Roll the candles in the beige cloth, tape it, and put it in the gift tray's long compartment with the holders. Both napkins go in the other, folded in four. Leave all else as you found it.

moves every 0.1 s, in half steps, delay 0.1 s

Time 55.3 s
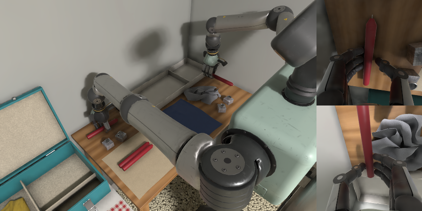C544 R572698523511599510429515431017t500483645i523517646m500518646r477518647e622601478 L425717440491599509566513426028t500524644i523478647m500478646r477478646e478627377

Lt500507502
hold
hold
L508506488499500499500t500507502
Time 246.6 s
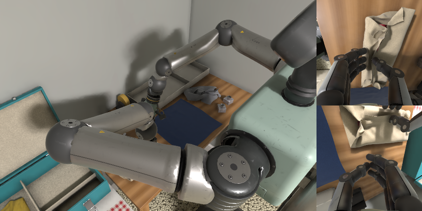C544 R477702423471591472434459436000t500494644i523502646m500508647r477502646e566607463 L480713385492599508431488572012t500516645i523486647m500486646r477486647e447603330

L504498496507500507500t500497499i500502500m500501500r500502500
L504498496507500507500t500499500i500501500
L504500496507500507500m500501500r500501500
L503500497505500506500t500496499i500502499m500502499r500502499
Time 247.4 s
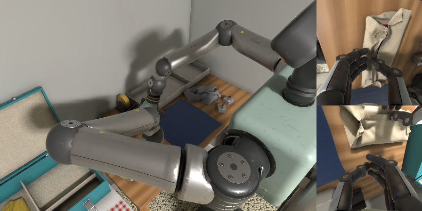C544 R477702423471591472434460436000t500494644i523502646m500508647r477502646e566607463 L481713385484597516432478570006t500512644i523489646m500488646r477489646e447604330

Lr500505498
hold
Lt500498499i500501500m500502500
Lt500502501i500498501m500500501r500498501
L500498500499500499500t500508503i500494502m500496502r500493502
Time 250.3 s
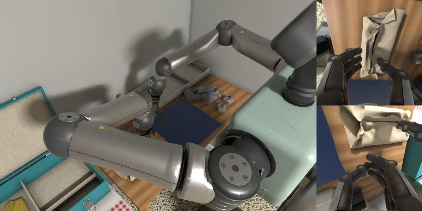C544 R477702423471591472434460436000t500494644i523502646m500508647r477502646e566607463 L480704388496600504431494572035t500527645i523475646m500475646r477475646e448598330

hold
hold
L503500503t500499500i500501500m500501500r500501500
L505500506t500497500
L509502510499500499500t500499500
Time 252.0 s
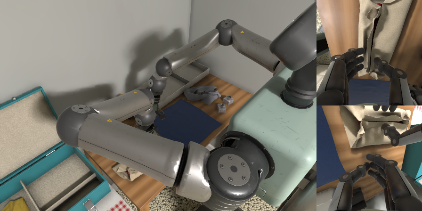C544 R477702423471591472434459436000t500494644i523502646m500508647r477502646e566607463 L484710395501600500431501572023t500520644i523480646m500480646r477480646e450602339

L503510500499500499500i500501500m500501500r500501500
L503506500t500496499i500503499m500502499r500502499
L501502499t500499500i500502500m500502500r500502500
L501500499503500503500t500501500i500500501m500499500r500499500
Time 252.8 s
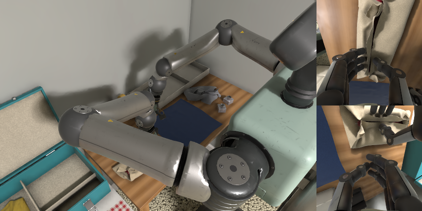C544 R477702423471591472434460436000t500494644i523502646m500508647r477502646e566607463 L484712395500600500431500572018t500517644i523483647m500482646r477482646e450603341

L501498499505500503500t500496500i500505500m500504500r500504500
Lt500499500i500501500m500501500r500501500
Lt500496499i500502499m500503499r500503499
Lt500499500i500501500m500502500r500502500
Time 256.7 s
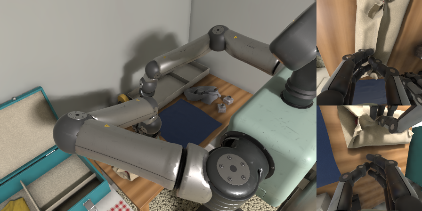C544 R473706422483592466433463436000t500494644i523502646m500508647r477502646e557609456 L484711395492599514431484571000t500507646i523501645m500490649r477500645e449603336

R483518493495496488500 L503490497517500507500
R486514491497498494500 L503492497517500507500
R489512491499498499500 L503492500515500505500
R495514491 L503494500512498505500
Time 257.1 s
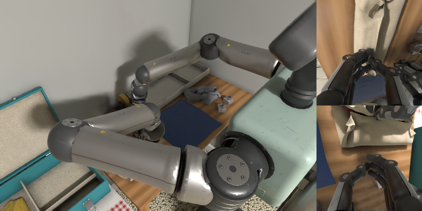C544 R469710420490592462432466435000t500494644i523502646m500508647r477502646e548613447 L484710395487596526431472567000t500507646i523501645m500490648r477500645e447604331

R496512493 L504494499512498505500
R496512493 L503494500514498504500
R496512490 L503494497514498504500
R496510490 L503494497512498505500
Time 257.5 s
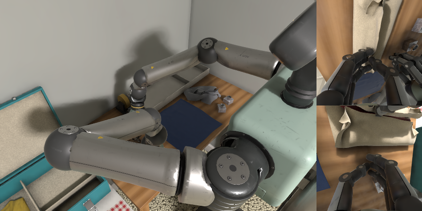C544 R467713419491592462433466435000t500494644i523502646m500508647r477502646e546615444 L484709395484592535432464563000t500507646i523501645m500490648r477500645e446606327

R499508493 L501494499511500503500
R502506493 L503496500508500503500
R503504495 Lm500511496
R505502493 L503498500503500500500
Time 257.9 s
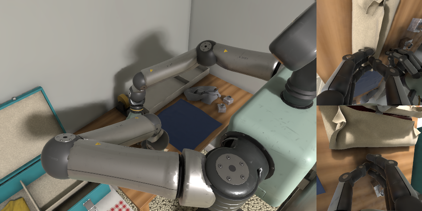C544 R466715417491592462433466435000t500494644i523502646m500508647r477502646e545617442 L484708395481589541432458560000t500507646i523501645m500490648r477500645e445608323

R507500493
R509498489
R511498488
R512498489
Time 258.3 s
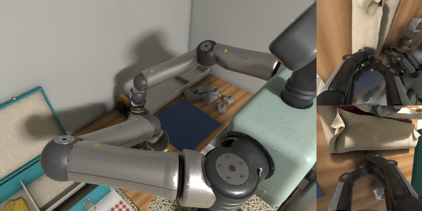C544 R467716415490592462433466435000t500494644i523502646m500508647r477502646e545617443 L484708395481589542432457560000t500507646i523501645m500490648r477500645e445608322

R512498489
R512500492
R512500492
Rt500503499i500499500m500495499r500499500
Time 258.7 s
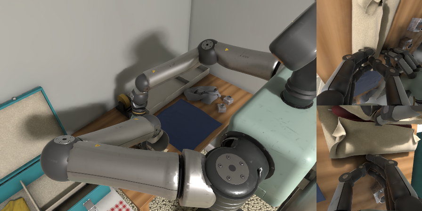C544 R469716413490592462433466435000t500494644i523502646m500508647r477502646e547617445 L484708395481589542432457560000t500507646i523501645m500490648r477500645e445608322

R504498496t500507497i500497499m500493498r500498499
Rt500509495i500496498m500492497r500496498
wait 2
Rt500508497
hold
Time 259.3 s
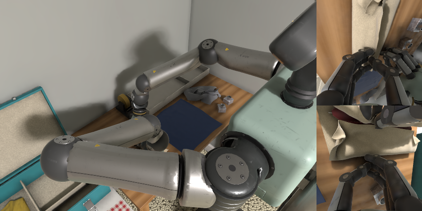C544 R470716412490592462433466435000t500496643i523498644m500509648r477498644e547617445 L484708395481589542432457560000t500507646i523501645m500490648r477500645e445608322

L504498502
hold
Rt500507496
Ri500499500m500490496
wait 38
L501496501
L500494503501500501500
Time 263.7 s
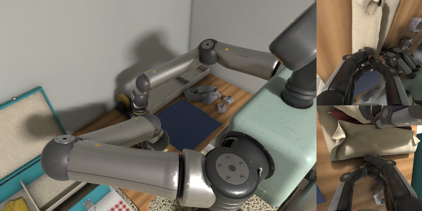C544 R470716412490592462433466435000t500497643i523497644m500509648r477498644e547617445 L484708395481589542432457560000t500507646i523501645m500490648r477500645e445608322

L500492503e500490506
L501490504501498501500e502488509
L500488506503498503500
L498490507
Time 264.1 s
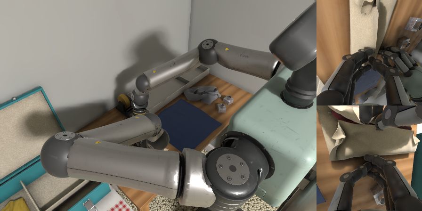C544 R470716412490592462433466435000t500497643i523497644m500509648r477498644e547617445 L483706396480588543432456559000t500507646i523501645m500490648r477500645e445606323

L497490505501500501500
L498492504501500501500
L498492504503500503500
L500492506503500503500
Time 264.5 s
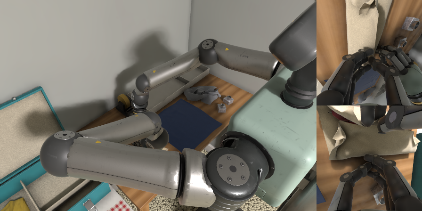C544 R470716413490592462433466435000t500497643i523497644m500509648r477498644e547617445 L482705397479587544432455558000t500507646i523501645m500490649r477500645e446605323

L498492507503500503500
L498492507503498503500
L497492505503498503500
L497494505503500503500
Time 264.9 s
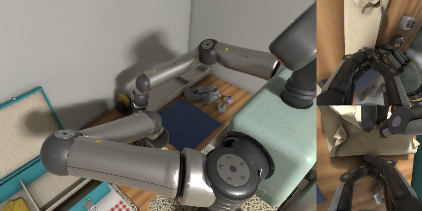C544 R470716413490592462433466435000t500497643i523497644m500509648r477498644e547617445 L481703398477586546433452557000t500506646i523501645m500490649r477500645e446605324

L497494505503500503500
L500494506
L501494504501500501500
hold
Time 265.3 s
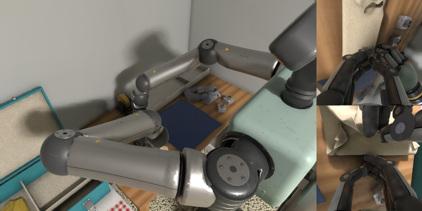C544 R470716413490592462433466435000t500497643i523497644m500509648r477498644e547617445 L480703400476585547434450556000t500506646i523501645m500490649r477500645e446605324

hold
hold
Lt500491496
hold
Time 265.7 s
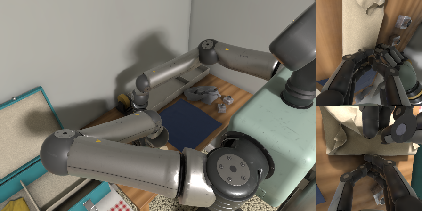C544 R470716412490592462433466435000t500497643i523497644m500509648r477498644e547617445 L480702400476585547434450556000t500506646i523501645m500490649r477500645e446605324

hold
hold
hold
hold
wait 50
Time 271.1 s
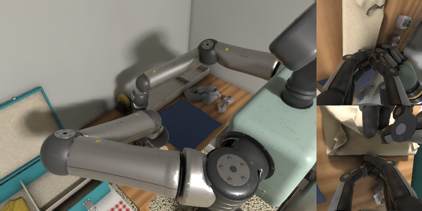C544 R470716412490592462433466435000t500497643i523497644m500509648r477498644e547617445 L480702400476585547434450556000t500506646i523501645m500490649r477500645e446605324

hold
hold
hold
hold
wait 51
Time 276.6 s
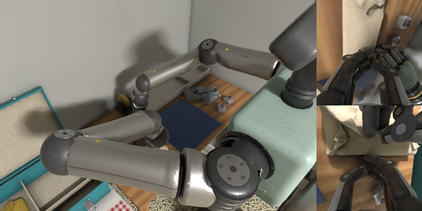C544 R470716412490592462433466435000t500497643i523497644m500509648r477498644e547617445 L480702400476585547434450556000t500506646i523501645m500490649r477500645e446605324

hold
hold
hold
hold
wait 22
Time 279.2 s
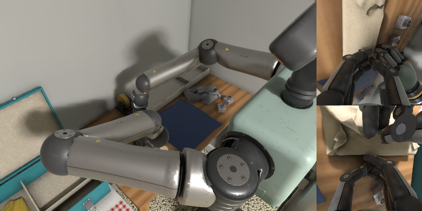C544 R470716412490592462433466435000t500497643i523497644m500509648r477498644e547617445 L480702400476585547434450556000t500506646i523501645m500490649r477500645e446605324

hold
hold
hold
hold
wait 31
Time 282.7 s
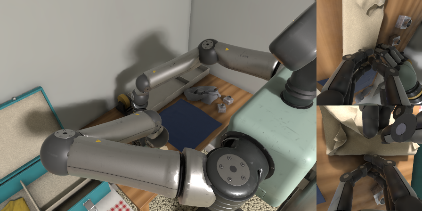C544 R470716412490592462433466435000t500497643i523497644m500509648r477498644e547617445 L480702400476585547434450556000t500506646i523501645m500490649r477500645e446605324

hold
hold
hold
hold
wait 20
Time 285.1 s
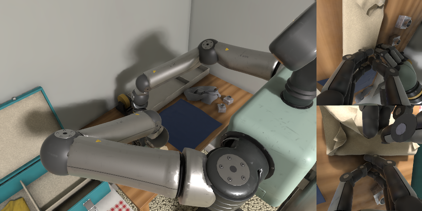C544 R470716412490592462433466435000t500497643i523497644m500509648r477498644e547617445 L480702400476585547434450556000t500506646i523501645m500490649r477500645e446605324

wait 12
L503500500
L501502501
L501504501
L503506500
L503508500
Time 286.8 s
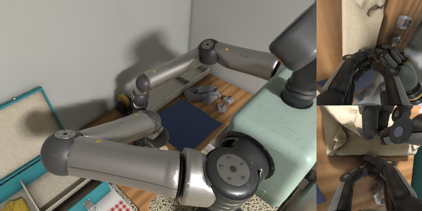C544 R470716412490592462433466435000t500497643i523497644m500509648r477498644e547617445 L480703400475585547434450556000t500506646i523501645m500490649r477500645e446605324

L501510501
L500510503
L499510501
L499510501
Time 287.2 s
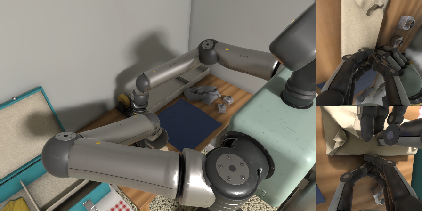C544 R470716412490592462433466435000t500497643i523497644m500509648r477498644e547617445 L480706400476585547434450556000t500506646i523501645m500490649r477500645e445607324

L501508501
L501508501
L501506501
R504498502 L501504501
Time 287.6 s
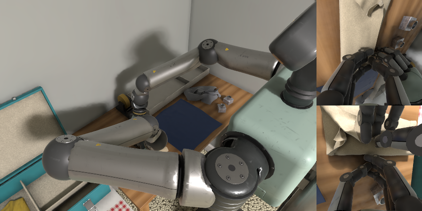C544 R470716412490592462433466435000t500497643i523497644m500509648r477498644e547617445 L479708400475585547434450556000t500506646i523501645m500490649r477500645e445609323

R504496504 L501502501
R507492510 L501502501
R509490516 L501502501499500501500
R513486523501502501500 L503500500496502501500
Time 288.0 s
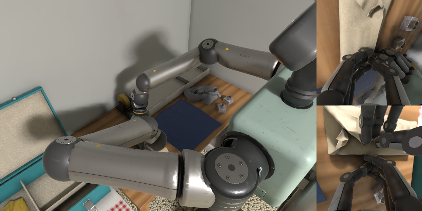C544 R470716413490592462433466435000t500497643i523497644m500509648r477498644e548617446 L479709401475585547434450556000t500506646i523501645m500490649r477500645e445610323

R516484526 L504498502496504501500
R518482529501500501500 L503498503496504501500
R521482529501500501500t500501500i500505502m500494498r500504502 L501500501496502501500
R520482528503502503500t500499500i500506502m500495498e519478521 L501500501494502500500
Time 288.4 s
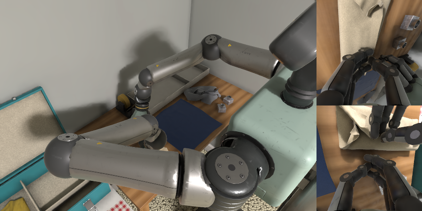C544 R473713419489592463432466435000t500497643i523497644m500509648r477498644e551615450 L479710401476586545436451559000t500506646i523501645m500490649r477500645e446609325

R521484524t500499500m500496499r500504502e517478519 L501500501493502501500
R526482523503500503500e520486520 L501498501493502501500
R528484523504498502500r500501500e526490523 L501498501492502500500
R528482523505498503500m500496498e526486523 L501498501489502499500
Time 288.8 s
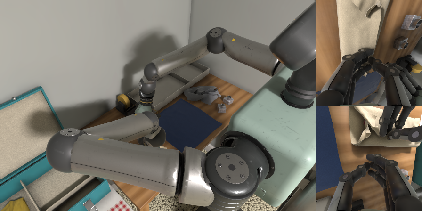C544 R476710424488593464432466435000t500494644i523502646m500509648r477502646e556610455 L478710401476588542436453561000t500506646i523501645m500490649r477500645e446608328

R531482520507500505500t500502499e531486523 L503502500487502498500
R530474524508500506500i500499500e535476527 L501496504486504496500
R534482523508498506500 L501500501483504496500
R533482522508498506500 L501500501485502498500
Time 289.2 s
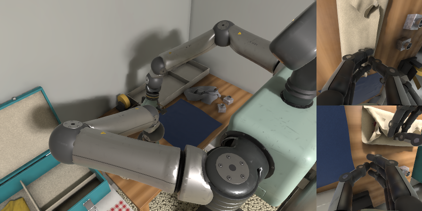C544 R483705430484594469434467432000t500494644i523503646m500508647r477502646e564606461 L478710402479592534437461567000t500506646i523501645m500490649r477500645e447606332

R531480520508498506500 L501498501485502498500
R530482519508498506500 L500498500486502496500
R526484517507498505500 L501498501487502498500
R522488513505500503500 L501500501489500499500
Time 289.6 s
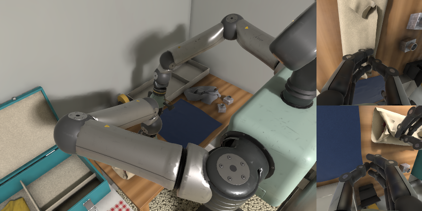C544 R489701435480595475437468429000t500494644i523502646m500508647r477502646e572602466 L478710402482596523438471572000t500506646i523501645m500490649r477500645e449604336

R516490509505500503500 L501500501493500498500
R510494505 L501498499496502498500
L500498497
R503498500
